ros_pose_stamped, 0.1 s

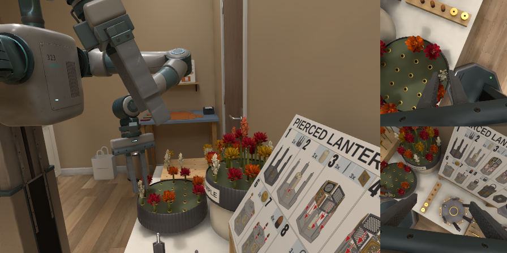R 515 -391 417, 34 16 -93, 43 -90 0, 128. L 390 -116 125, 12 -17 -98, -83 -56 0, 25. Base. Camera 613 -780 475, -8 97 -23, 100 7 -5
right_pose: {position: {x: 0.5145, y: -0.3905, z: 0.4175}, orientation: {x: -0.957, y: -0.218, z: -0.188, w: 0.042}}
right_gripper: {position: 0.1280}
left_pose: {position: {x: 0.3902, y: -0.1156, z: 0.1253}, orientation: {x: 0.879, y: -0.465, z: 0.094, w: 0.048}}
left_gripper: {position: 0.0247}
base: {forward: 0.0000, left: 0.0000, turn_left: 0.000}

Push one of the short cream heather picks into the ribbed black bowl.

right_pose: {position: {x: 0.5146, y: -0.3907, z: 0.4173}, orientation: {x: -0.957, y: -0.218, z: -0.189, w: 0.042}}
left_pose: {position: {x: 0.3904, y: -0.1155, z: 0.1235}, orientation: {x: 0.879, y: -0.465, z: 0.093, w: 0.048}}
left_gripper: {position: 0.0366}
base: {forward: 0.0001, left: 0.0001, turn_left: 0.000}
